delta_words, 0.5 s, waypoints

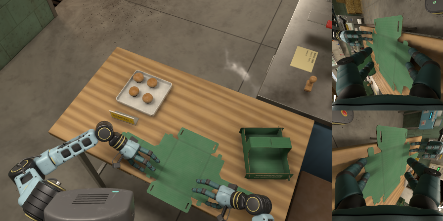R 105 1106 330, -71 60 37, -53 -80 27, 82, tips 19 -50 131, 19 48 131, -19 48 131, -19 -50 131. L -99 1087 435, 72 59 -37, -52 81 27, 74, tips 18 51 130, 19 -39 131, -19 -39 131, -19 51 130. Base. Camera 1159, -3 85 53, 100 3 0

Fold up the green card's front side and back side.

R left 3 up 1 away 1 tipaway 1 tipleft 1 close 19t500508501i500488501m500488501r500510501 L right 14 up 18 near 7 tipright 1 close 3t500495500i500497500m500497500r500492500 B500500500
